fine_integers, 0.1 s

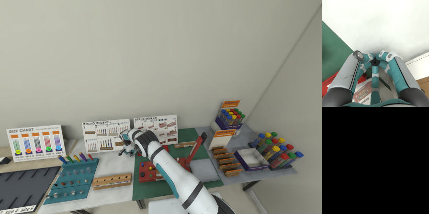R 604 388 15, -4 -5 -100, 100 0 -4, 19, tips 0 -17 147, 15 -6 147, 10 14 146, -11 15 147, -17 -5 147. Base. Camera 29 179 956, 80 -9 -60, -11 -99 0
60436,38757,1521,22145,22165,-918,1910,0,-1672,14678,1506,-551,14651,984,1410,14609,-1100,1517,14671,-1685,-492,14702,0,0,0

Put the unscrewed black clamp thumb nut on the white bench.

60393,38699,1315,22099,22190,-940,1969,0,-1768,14675,1603,-552,14648,978,1493,14590,-1087,1599,14652,-1668,-595,14690,-9,20,2
